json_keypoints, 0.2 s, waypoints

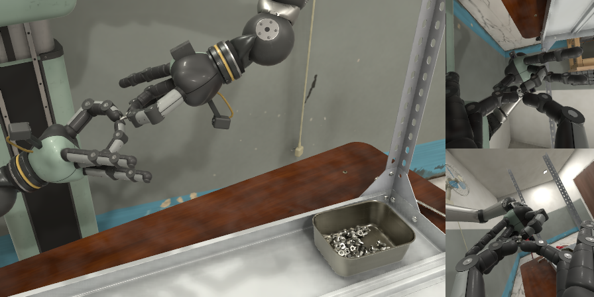R 410 81 985, 27 86 43, 94 -14 -32, 3, tips 0 -12 129, 23 96 135, 0 8 129, -23 96 135. L 411 89 989, -28 -86 -42, 92 -37 15, 5, tips 0 13 128, 23 -95 135, 0 -9 130, -23 -96 135. Camera 990 -105 1313, -72 44 -54, 53 85 0
{"right": {"points": [377.2, -22.7, 933.7, 399.2, 82.2, 988.8, 420.3, 79.1, 981.7], "thumb": [0.0, -12.2, 128.7], "index": [23.0, 96.0, 135.0], "middle": [0.0, 8.1, 129.3], "ring": [-23.0, 96.4, 134.6]}, "left": {"points": [444.8, 192.2, 1039.3, 422.5, 84.1, 990.5, 399.9, 93.2, 986.9], "thumb": [0.0, 13.3, 128.5], "index": [23.0, -95.2, 135.3], "middle": [0.0, -9.1, 130.3], "ring": [-23.0, -95.6, 134.7]}}

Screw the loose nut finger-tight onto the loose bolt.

{"right": {"points": [377.1, -22.4, 933.7, 400.2, 82.3, 988.5, 419.0, 79.6, 982.1], "thumb": [0.0, -11.5, 127.9], "index": [23.0, 96.2, 135.0], "middle": [0.0, 6.6, 129.5], "ring": [-23.0, 96.3, 134.9]}, "left": {"points": [445.2, 191.1, 1039.3, 418.7, 82.2, 995.0, 403.6, 93.0, 983.1], "thumb": [0.0, 12.3, 128.0], "index": [23.0, -95.7, 134.9], "middle": [0.0, -7.2, 129.7], "ring": [-23.0, -95.9, 134.3]}}
